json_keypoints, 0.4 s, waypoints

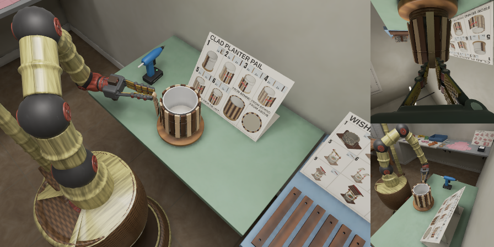R 416 103 185, 49 -87 -2, 87 49 1, 18. Base. Camera 23 -472 1001, 40 38 -83, 69 -72 0
{"arm": {"points": [357.5, 208.3, 187.5, 399.0, 94.1, 184.5, 432.6, 112.8, 185.0]}, "base": [0.0, 0.0, 0.000]}

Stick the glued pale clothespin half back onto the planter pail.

{"arm": {"points": [361.9, 198.2, 186.3, 402.5, 83.8, 186.1, 434.5, 100.9, 186.5]}, "base": [0.0, 0.1, 0.000]}
